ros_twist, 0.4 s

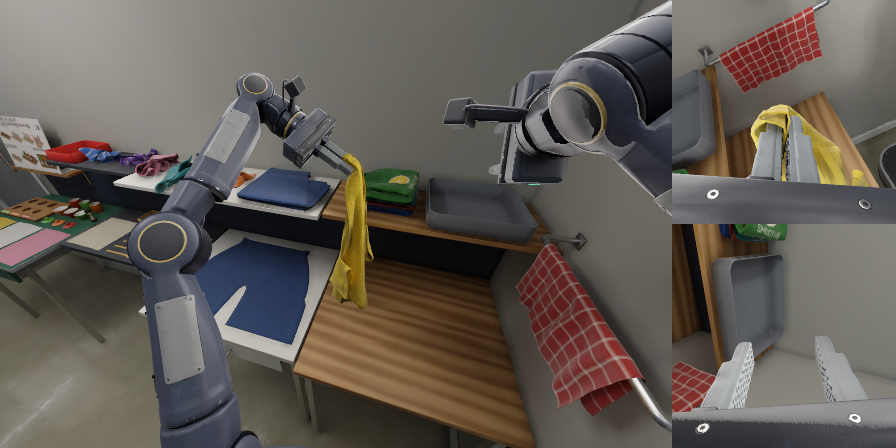R 469 -102 1505, 88 -1 -47, 47 9 88, 49. L 500 139 1436, -7 -87 -49, -86 30 -41, 3. Base. Head 17 36. Camera 56 27 1624, 78 24 -58, 30 -95 0

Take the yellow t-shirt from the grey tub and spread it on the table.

right_twist: {linear: {x: 0.000, y: 0.000, z: 0.000}, angular: {x: 0.00, y: 0.00, z: 0.00}}
right_gripper: {position: 0.049}
left_twist: {linear: {x: 0.000, y: 0.000, z: 0.000}, angular: {x: 0.00, y: 0.00, z: 0.00}}
left_gripper: {position: 0.004}
cmd_vel: {linear: {x: 0.000, y: 0.000}, angular: {z: 0.000}}
head: {pan: 0.00, tilt: 0.00}
